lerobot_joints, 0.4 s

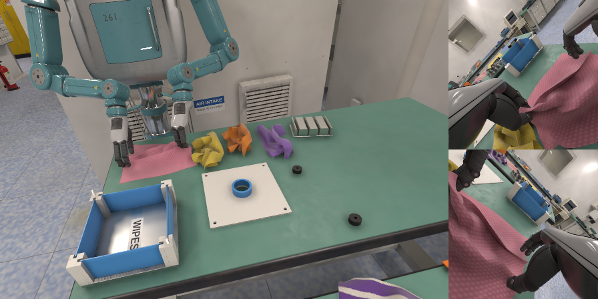R joints 18 17 -64 97 -15 -76 73, 374 -63 25, 2 -2 -100, 100 -10 2, 59, tips 15 10 124, 21 84 125, 4 84 125. L joints 7 22 -40 107 -3 -64 38, 393 126 54, 1 1 -100, -99 16 -1, 0, tips 16 -39 123, 21 -54 125, 4 -54 124. Torso joints 436. Base. Camera 1102 175 503, -81 10 -57, 18 98 -8
{"right_j1.pos": 18.3, "right_j2.pos": 17.3, "right_j3.pos": -64.0, "right_j4.pos": 96.5, "right_j5.pos": -14.9, "right_j6.pos": -76.0, "right_j7.pos": 73.0, "right_grip.pos": 61, "right_thumb_x.pos": 14.9, "right_thumb_y.pos": 10.0, "right_thumb_z.pos": 124.2, "right_index_x.pos": 20.9, "right_index_y.pos": 83.8, "right_index_z.pos": 125.4, "right_middle_x.pos": 4.2, "right_middle_y.pos": 84.2, "right_middle_z.pos": 125.2, "left_j1.pos": 6.6, "left_j2.pos": 22.4, "left_j3.pos": -39.8, "left_j4.pos": 106.8, "left_j5.pos": -2.8, "left_j6.pos": -64.3, "left_j7.pos": 37.6, "left_grip.pos": 0, "left_thumb_x.pos": 16.2, "left_thumb_y.pos": -39.2, "left_thumb_z.pos": 123.0, "left_index_x.pos": 21.2, "left_index_y.pos": -53.9, "left_index_z.pos": 124.6, "left_middle_x.pos": 4.2, "left_middle_y.pos": -53.5, "left_middle_z.pos": 123.9, "t1.pos": 435.7, "forward.pos": 0.0, "left.pos": 0.0, "turn_left.pos": 0.0}

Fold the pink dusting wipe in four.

{"right_j1.pos": 18.2, "right_j2.pos": 17.1, "right_j3.pos": -64.0, "right_j4.pos": 96.0, "right_j5.pos": -15.1, "right_j6.pos": -75.5, "right_j7.pos": 73.2, "right_grip.pos": 62, "right_thumb_x.pos": 14.9, "right_thumb_y.pos": 9.8, "right_thumb_z.pos": 124.2, "right_index_x.pos": 20.9, "right_index_y.pos": 84.1, "right_index_z.pos": 125.4, "right_middle_x.pos": 4.3, "right_middle_y.pos": 84.3, "right_middle_z.pos": 125.2, "left_j1.pos": 6.6, "left_j2.pos": 22.4, "left_j3.pos": -39.8, "left_j4.pos": 106.8, "left_j5.pos": -2.8, "left_j6.pos": -64.3, "left_j7.pos": 37.6, "left_grip.pos": 0, "left_thumb_x.pos": 16.3, "left_thumb_y.pos": -50.5, "left_thumb_z.pos": 118.8, "left_index_x.pos": 20.5, "left_index_y.pos": -45.9, "left_index_z.pos": 121.5, "left_middle_x.pos": 4.5, "left_middle_y.pos": -51.4, "left_middle_z.pos": 123.2, "t1.pos": 435.7, "forward.pos": 0.0, "left.pos": 0.0, "turn_left.pos": 0.0}
